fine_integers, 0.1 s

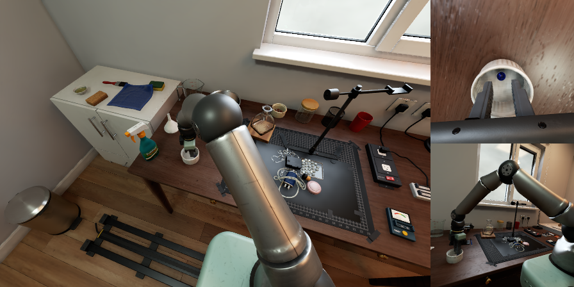R 443 433 49, 0 0 -100, -92 -39 0, 26. Camera 4 173 755, 59 19 -79, 31 -95 0
44307,43280,4941,26130,-17395,71,2598

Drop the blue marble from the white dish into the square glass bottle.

44359,43212,3063,26146,-17405,82,2598
